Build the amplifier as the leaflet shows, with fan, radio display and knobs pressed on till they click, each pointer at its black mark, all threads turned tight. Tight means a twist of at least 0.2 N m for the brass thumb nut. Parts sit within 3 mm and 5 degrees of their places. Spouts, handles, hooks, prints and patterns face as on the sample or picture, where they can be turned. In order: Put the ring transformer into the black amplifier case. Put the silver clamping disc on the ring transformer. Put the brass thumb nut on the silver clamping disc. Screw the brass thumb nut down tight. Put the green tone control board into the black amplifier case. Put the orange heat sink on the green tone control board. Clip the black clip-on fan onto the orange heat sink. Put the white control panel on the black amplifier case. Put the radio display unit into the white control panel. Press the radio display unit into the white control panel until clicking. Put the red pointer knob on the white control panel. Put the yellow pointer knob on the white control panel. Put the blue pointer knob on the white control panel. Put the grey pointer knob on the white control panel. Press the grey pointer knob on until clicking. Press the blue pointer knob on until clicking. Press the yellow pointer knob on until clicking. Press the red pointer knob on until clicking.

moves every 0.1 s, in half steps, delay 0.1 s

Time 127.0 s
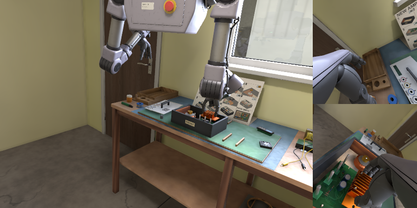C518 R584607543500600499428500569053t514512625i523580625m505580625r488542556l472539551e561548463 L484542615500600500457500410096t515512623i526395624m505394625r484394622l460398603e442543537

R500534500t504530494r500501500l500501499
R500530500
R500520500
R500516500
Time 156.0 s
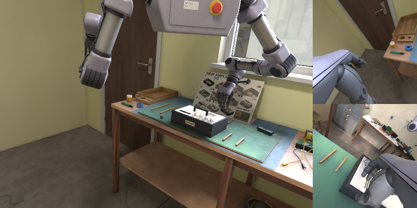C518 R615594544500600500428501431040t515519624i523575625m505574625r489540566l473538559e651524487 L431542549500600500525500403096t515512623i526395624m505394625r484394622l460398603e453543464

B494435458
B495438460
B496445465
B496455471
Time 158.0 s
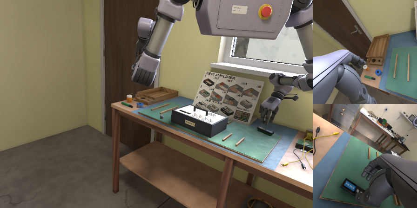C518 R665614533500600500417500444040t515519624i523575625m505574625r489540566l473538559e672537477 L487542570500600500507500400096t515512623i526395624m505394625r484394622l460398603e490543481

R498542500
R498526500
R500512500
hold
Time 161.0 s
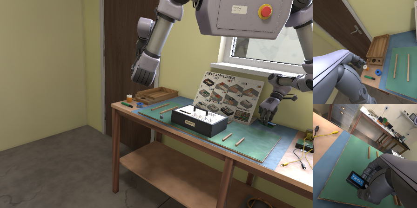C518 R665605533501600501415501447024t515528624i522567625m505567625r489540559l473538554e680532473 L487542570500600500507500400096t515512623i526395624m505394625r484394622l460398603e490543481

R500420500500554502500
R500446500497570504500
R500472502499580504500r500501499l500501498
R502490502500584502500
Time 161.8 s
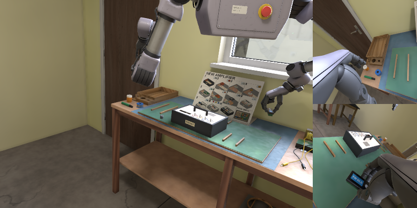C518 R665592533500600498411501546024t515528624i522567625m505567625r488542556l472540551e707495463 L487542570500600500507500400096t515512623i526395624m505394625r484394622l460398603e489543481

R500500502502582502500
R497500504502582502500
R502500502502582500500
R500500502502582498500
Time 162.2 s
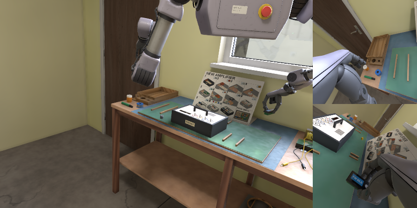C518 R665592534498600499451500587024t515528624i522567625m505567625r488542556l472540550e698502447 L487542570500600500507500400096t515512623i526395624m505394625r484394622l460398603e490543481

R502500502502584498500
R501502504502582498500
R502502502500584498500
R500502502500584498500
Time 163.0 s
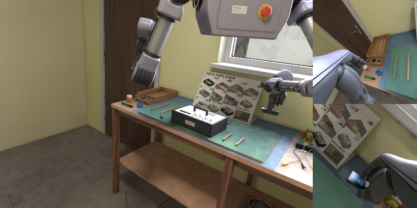C518 R665592535498600501561501580024t515528624i522567625m505567625r488542556l472540550e654530434 L487542570500600500507500400096t515512623i526395624m505394625r484394622l460398603e490543481

R500502502498582498500
R500500502498578500500
R500500500498562500500
R500500500498544498500
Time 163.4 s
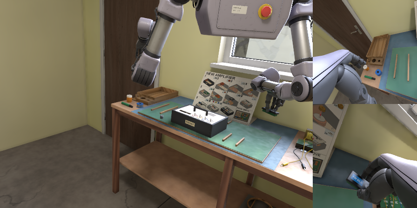C518 R665592535498600501592501538024t515528624i522567625m505567625r488542556l472540550e638539443 L487542570500600500507500400096t515512623i526395624m505394625r484394622l460398603e490543481

R500502500498524498500
hold
hold
R500500500
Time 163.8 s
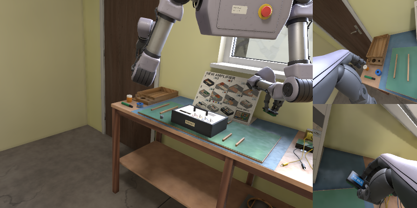C518 R665592535499600501596501528024t515528624i522567625m505567625r488542556l472540550e636541446 L487542570500600500507500400096t515512623i526395624m505394625r484394622l460398603e490543481

B500501501
B500507506
B500517517
B500530530
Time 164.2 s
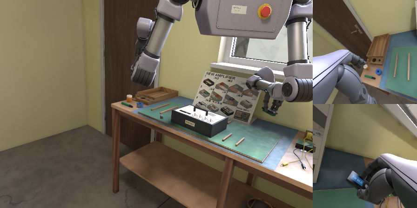C518 R662592536499600501595500530024t515528624i522567625m505567625r488542556l472540550e633541447 L482543568500600500509500400096t515512623i526395624m505394625r484394622l460398603e487543479

B500542542
B500551552
B499559560
B499565566
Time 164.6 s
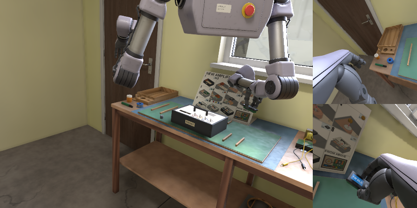C518 R631592546499600500590501543024t515528624i522567625m505567625r488542556l472540550e616541453 L449542552500600500523500403096t515512623i526395624m505394625r484394622l460398603e466543465

B498569569
B498569569
B498566567
B498562563
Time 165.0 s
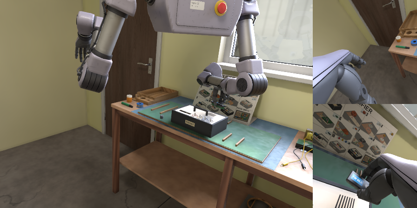C518 R585592552499600500580501560024t515528624i522567625m505567625r488542556l472540550e589541458 L406542521500600500542500409096t515512623i526395624m505394625r484394622l460398603e440543439

B499554556
B499546547
B500535535
B500524524
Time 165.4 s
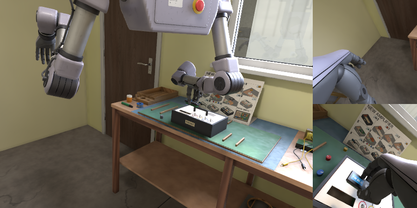C518 R553592550499600500571501571024t515528624i522567625m505567625r488542556l472540550e570541458 L380542495500600500554500416096t515512623i526395624m505394625r484394622l460398603e425543418

B500511512
hold
hold
hold
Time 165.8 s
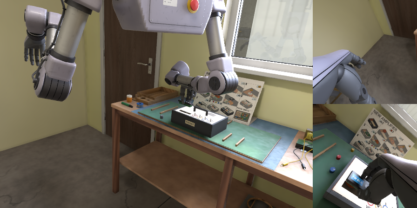C518 R549592550499600500569500572024t515528624i522567625m505567625r488542556l472540550e568541457 L377542491500600500556500417096t515512623i526395624m505394625r484394622l460398603e423543415

hold
hold
hold
R500506500
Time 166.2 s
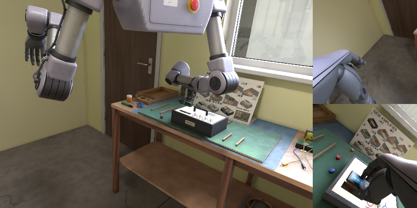C518 R549592550499600500569501572024t515528624i522567625m505567625r488542556l472540550e568541457 L377542491500600500556500417096t515512623i526395624m505394625r484394622l460398603e424543415

R500516500500498500500
R500528500500496498500
R502534500500496498500
R500530502500496498500
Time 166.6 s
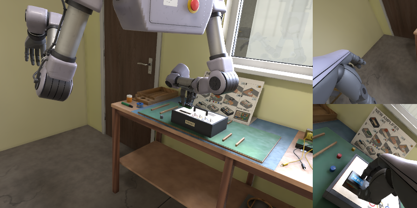C518 R549597549500600500568500574024t515528624i522567625m505567625r488542556l472540550e568541457 L377542491500600500556500417096t515512623i526395624m505394625r484394622l460398603e423543415

R500520502
R500510500
R500504500
hold
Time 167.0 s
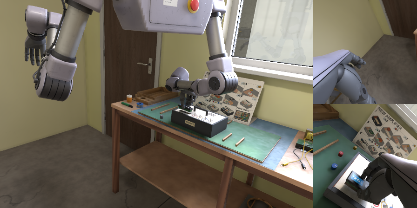C518 R549600550500600500567500574024t515528624i522567625m505567625r488542556l472540550e567541458 L377542491500600500556500417096t515512623i526395624m505394625r484394622l460398603e423543415

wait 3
R502500500
hold
R502500500
hold
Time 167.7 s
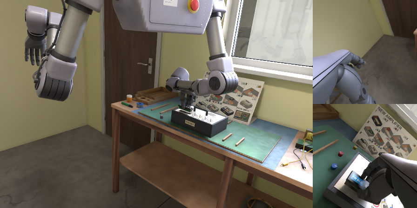C518 R549600550500600500567500574024t515528624i522567625m505567625r488542556l472540550e568541458 L377542491500600500556500417096t515512623i526395624m505394625r484394622l460398603e423543415

hold
R500506500
R500514500
R500518500
R500516500
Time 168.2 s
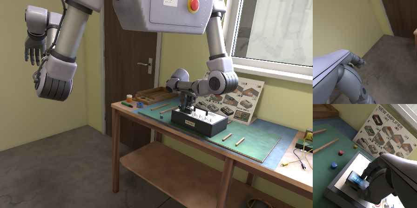C518 R549602550501600500567500574024t515528624i522567625m505567625r488542556l472540550e568541458 L377542491500600500556500417096t515512623i526395624m505394625r484394622l460398603e423543415

R500516500
R500512500
R500508500
hold
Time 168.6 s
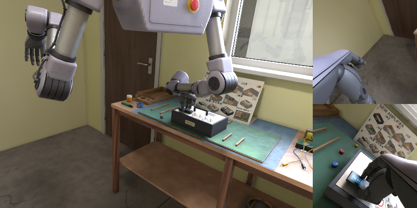C518 R549605550501600500567499574024t515528624i522567625m505566625r488542556l472540550e567541458 L377542491500600500556500417096t515512623i526395624m505394625r484394622l460398603e423543415

hold
hold
R500500500t502516496i499492498m500492497
R500496500t501505499i500497499m500497499
Rt500499500i500501500m500501500
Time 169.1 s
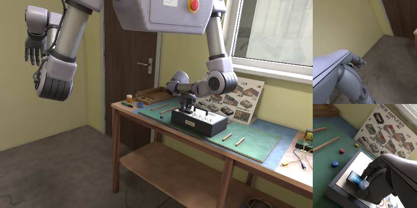C518 R549605550500600500567500574025t515527625i522567625m505567625r488542556l472540550e567541458 L377542491500600500556500417096t515512623i526395624m505394625r484394622l460398603e423543415

R500496500
R500490500i500501500m500501500
R500484500t500500499i500501500m500501500
R500480500t500497500i500503500m500503500
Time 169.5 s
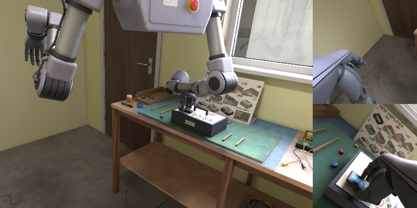C518 R549603550500600500567500574029t515525624i522569625m505569626r488542556l472540550e568541458 L377542491500600500556500417096t515512623i526395624m505394625r484394622l460398603e423543415

R502482500t500496500i500503500
R502490500i500502500r500499502l500499502
Rt500499500r500499505l501498505
Rr500499505l501497505
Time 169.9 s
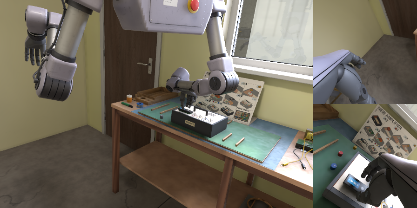C518 R550600550500600500567500574035t515522624i523572625m505571626r488541558l473539553e568541458 L377542491500600500556500417096t515512623i526395624m505394625r484394622l460398603e423543415

Rr500499506l500499505
Rt500502500i500498500m500497500r500499506l500500505
Rt500505500i499495500m500494500
Rt500508500i499492500m500491500
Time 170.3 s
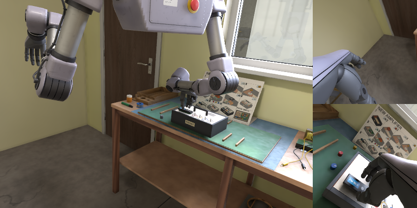C518 R550600550500600500567500574030t515524624i523570625m505568626r489540566l473538559e568541458 L377542491500600500556500417096t515512623i526395624m505394625r484394622l460398603e423543415

Rt500510500i499490500m500490500
Rt500510500i499494500m500494500
Rt500503500i499494500m500495500
Rt500504500i500496500
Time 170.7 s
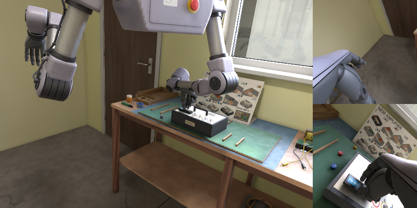C518 R550600550500600500567500574010t515535624i522560626m505559626r489540566l473538560e568541458 L377542491500600500556500417096t515512623i526395624m505394625r484394622l460398603e423543415

Rt501508498i500495499m500494498r500500499l500500499
Rt500501500i500499500m500499500r500499500
R500502500t500499500m500501500r500500501
Rr500500501
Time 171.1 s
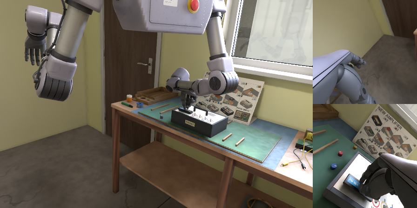C518 R550601550500600500567500574004t515537624i521557626m505556625r489540566l473538559e568541458 L377542491500600500556500417096t515512623i526395624m505394625r484394622l460398603e423543415

Rl500500501
R500502500
R500508500
R500514500
R500518500
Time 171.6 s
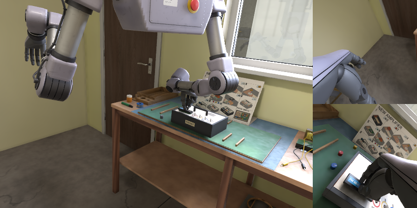C518 R550602550501600500567499574006t515536624i521557626m505557625r489540567l473538560e568541458 L377542491500600500556500417096t515512623i526395624m505394625r484394622l460398603e423543415

R500524500
R500528498
R500526498t500502500
R501528496i500501500
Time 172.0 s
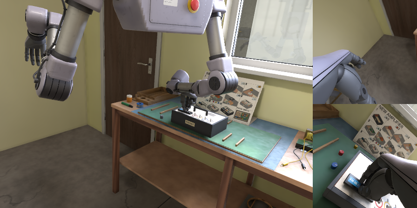C518 R549603550500600501567499574006t514535624i521556625m505557625r489540567l473538560e568541458 L377542491500600500556500417096t515512623i526395624m505394625r484394622l460398603e424543415

R501528494498500500500
R501528494
Rt502502500
R501526494t503504500i500499500m500499500r500500499l500500499
